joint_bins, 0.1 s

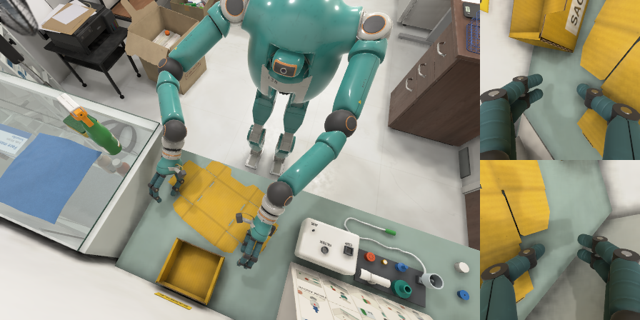R joints 59 48 -36 83 35 -62 67, 693 -278 883, 69 -1 -72, 64 -46 62, 44, tips 0 -29 145, 12 32 147, -12 32 147. L joints 83 15 -44 35 -143 40 -136, 796 42 887, 74 -20 -64, -67 -19 -72, 47, tips 0 32 145, 12 -32 147, -12 -32 147. Torso joints 461. Base. Camera 847 40 1651, -42 -13 -90, -31 95 1

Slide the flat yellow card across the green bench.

128 128 128 128 128 128 128 99 128 127 128 128 128 128 128 128 128 128 128 128 128 128 128 128 98 128 128 128 128 128 128 128 128 128 128 128 128 128
